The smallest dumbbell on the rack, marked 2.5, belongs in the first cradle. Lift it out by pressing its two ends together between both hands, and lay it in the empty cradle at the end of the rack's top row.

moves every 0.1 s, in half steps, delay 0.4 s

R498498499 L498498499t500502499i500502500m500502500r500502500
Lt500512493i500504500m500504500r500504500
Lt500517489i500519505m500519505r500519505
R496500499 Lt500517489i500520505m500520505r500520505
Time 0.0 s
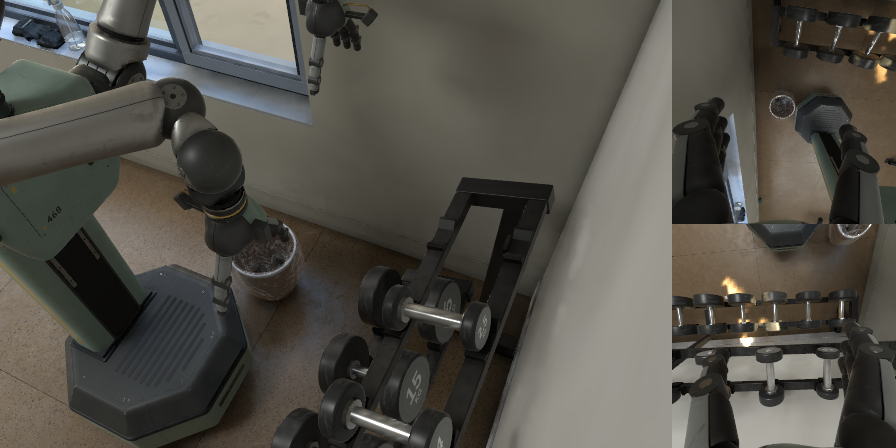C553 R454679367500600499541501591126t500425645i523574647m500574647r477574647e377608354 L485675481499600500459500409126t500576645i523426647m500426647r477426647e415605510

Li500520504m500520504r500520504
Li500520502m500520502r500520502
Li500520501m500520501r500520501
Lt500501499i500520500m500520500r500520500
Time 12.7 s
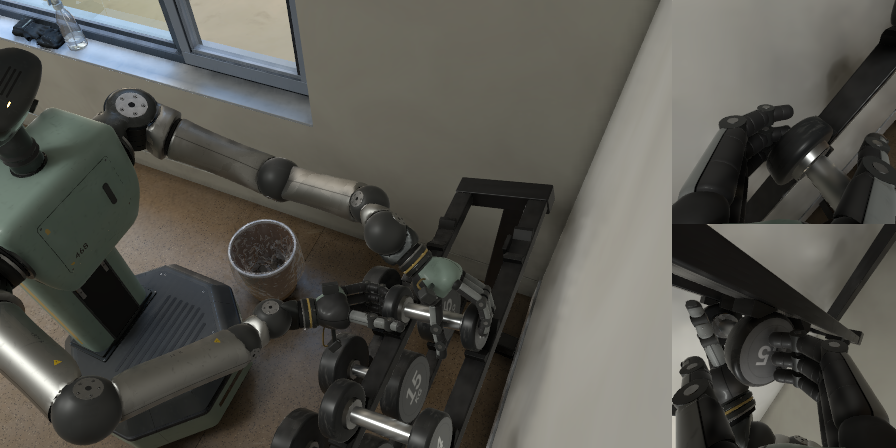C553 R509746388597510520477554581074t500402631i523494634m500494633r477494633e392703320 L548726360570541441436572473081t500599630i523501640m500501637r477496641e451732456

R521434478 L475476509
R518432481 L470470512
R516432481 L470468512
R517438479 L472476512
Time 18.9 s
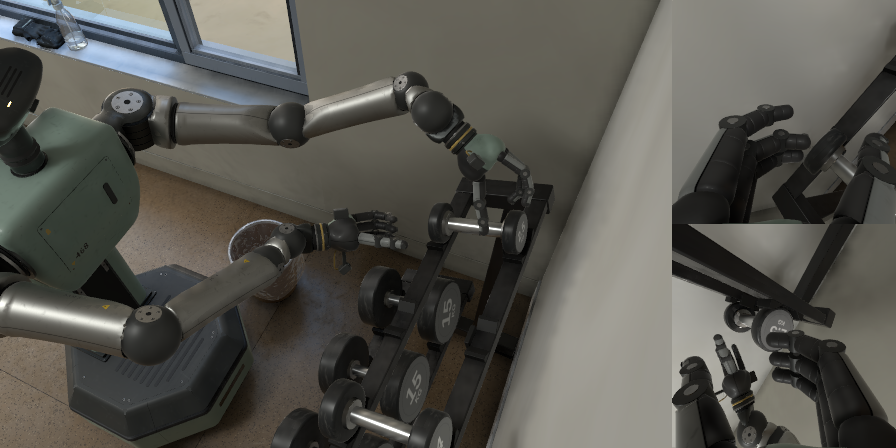C553 R514746433598509519479554581072t500402631i523492633m500492633r477492633e408709352 L572705413569542442435571474063t500599630i523501640m500519623r477516627e459711477

R498498499 L495496497
L493494496
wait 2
R492492492t500504503i500508505m500508505r500508505 L488490503t500496504i500492503m500493506r500493506
R483488482t500526513i500551512m500551512r500551512 L477480506t500473514i500457507m500447524r500447519
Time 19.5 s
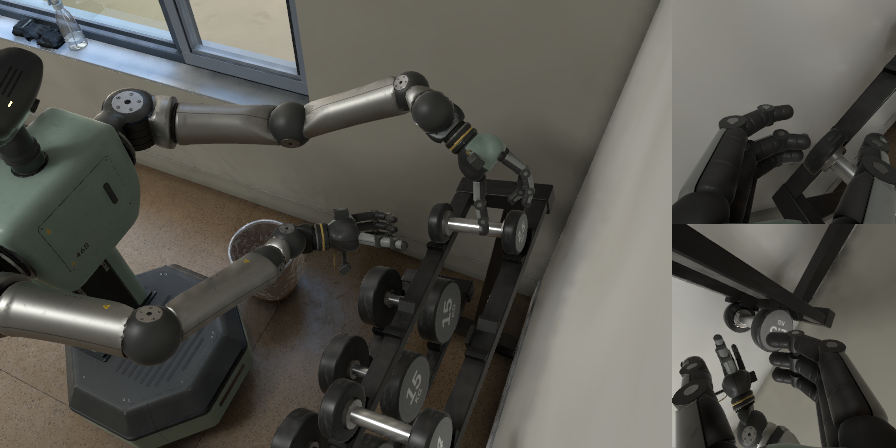C553 R514746433598509519479554581072t500402631i523492633m500492633r477492633e408709352 L572705413569542441435571474063t500599630i523501640m500519623r477516627e459711477

R472480472t500545513i500555513m500555513r500555513 L466470511t500454514i500456507m500442523r500443519
R464476466t500536511i500546509m500545509r500545509e488476458 L456462514t500463511i500456503m500447516r500443512
R460474459t500520503i500532501m500532501r500531501e485472452 L448458516t500478503i500471499m500459503r500467503
R457474456t500502501i500522500m500522500r500522500e482474449 L445454517t500497500i500479498m500472500r500474499e499500521
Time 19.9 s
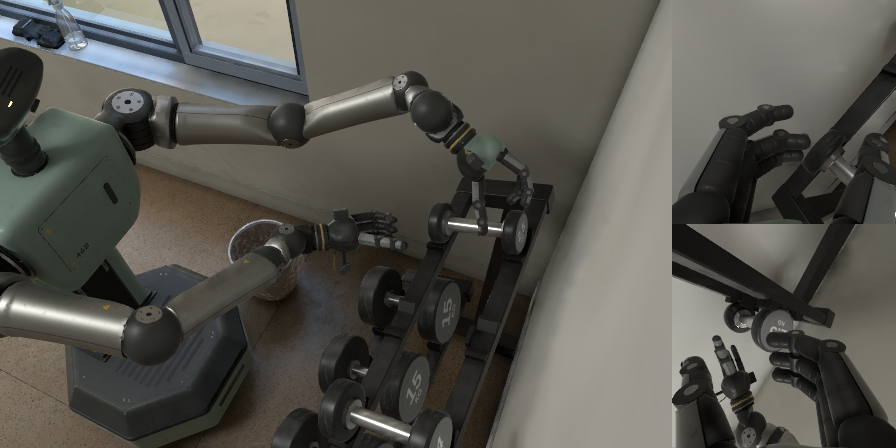C553 R513746432598509519479554581074t500403632i523495635m500495635r477495635e407708350 L571704413569542442435571474064t500597632i523497642m500516625r477513630e459712478

R457474458t500494500i500519499m500519499r500519499e481476451 L446456517t500506500i500484499m500478500r500480499e500494516
R463476464t500491500i500515499m500515499r500515499 L454462515t500510500i500486500m500484500r500483499
R471482471t500491500i500513499m500513499r500513499 L464470512t500509501i500487500m500488500r500486500
R480486479t500493501i500510500m500510500r500510500 L473478507t500510500i500492500m500491500r500489499
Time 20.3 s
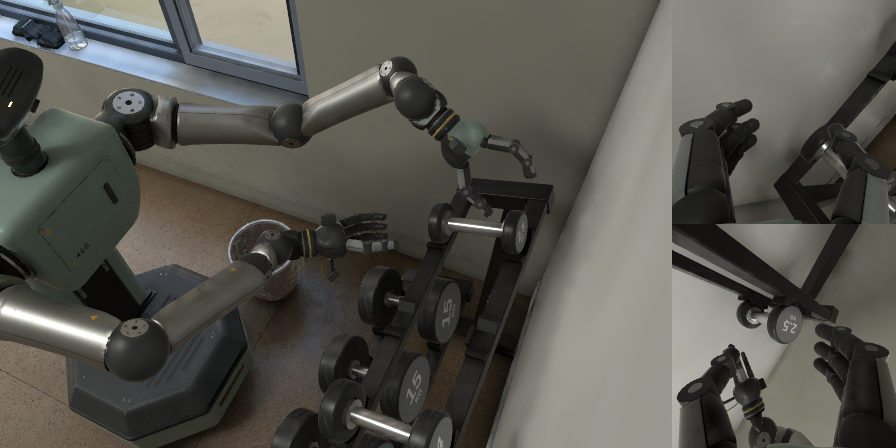C553 R507742425598509519479554581089t500439645i523547648m500546647r477546647e405704342 L563697416570542442435571474084t500561645i523452647m500459647r477455648e459715480

R489492489t500496501r500507500 L485486504i500494500m500492500r500493500
R495496497t500495499 L494492500500502500500t500506500
Rt500496499 Lt500503500i500498500m500497500
hold
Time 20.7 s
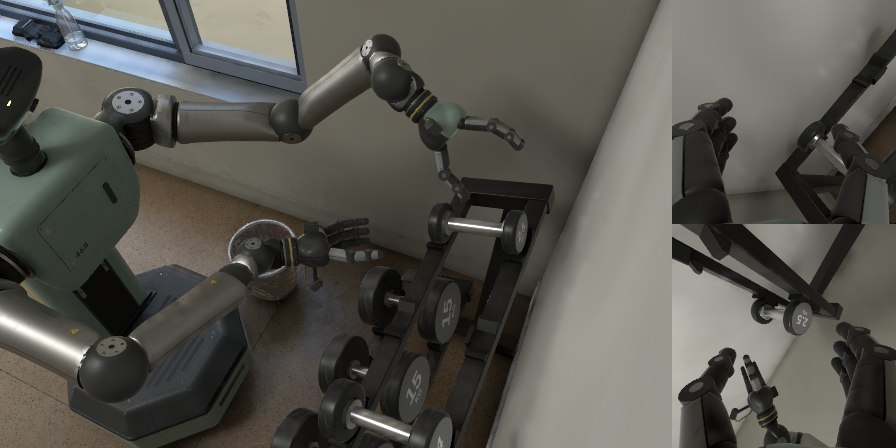C553 R499737417598509519479554581118t500432645i523568647m500568647r477567646e400699333 L553689419570542442435571474116t500568645i523432647m500434647r477433647e459714483

hold
hold
hold
hold
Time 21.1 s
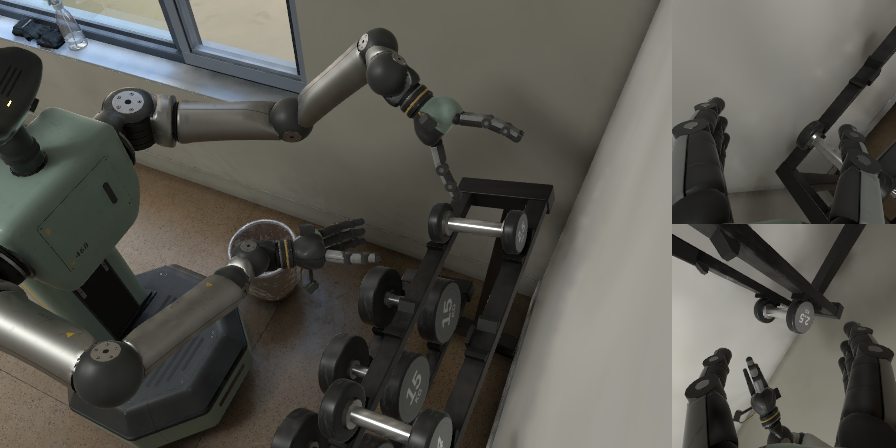C553 R498737416598509519479554581126t500427645i523574647m500574647r477574646e400698331 L552688420569542441435571474126t500576645i523426647m500426647r477426647e459713484

hold
hold
hold
hold
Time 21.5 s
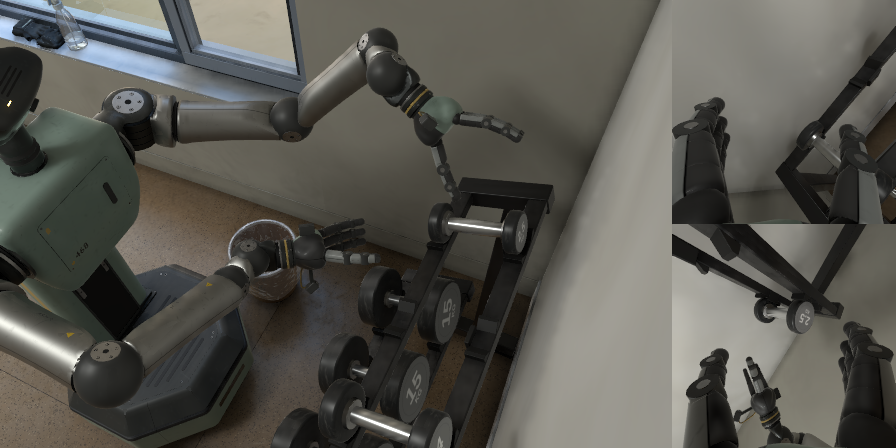C553 R498736416598509519479554581126t500424644i523574647m500574647r477574646e400698331 L552688420569542441435571474126t500576645i523426647m500426647r477426647e459713484

hold
hold
hold
hold
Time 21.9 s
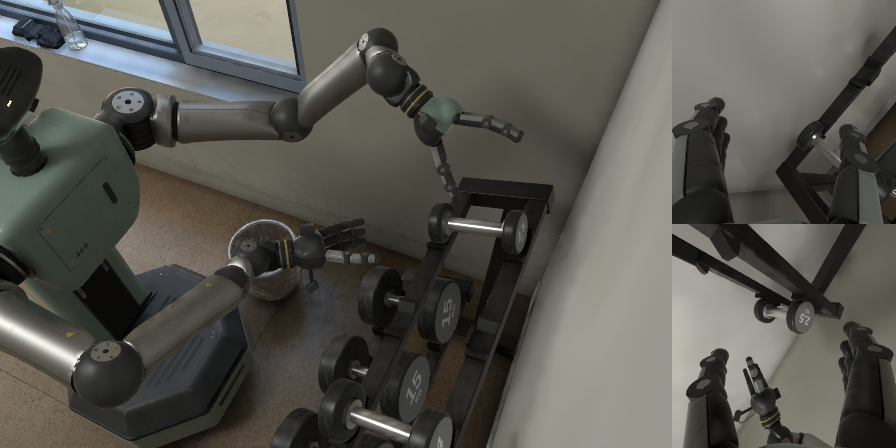C553 R498736416598509519479554581126t500424644i523574647m500574647r477574646e400698331 L552688420569542441435571474126t500576645i523426647m500426647r477426647e459713484

done
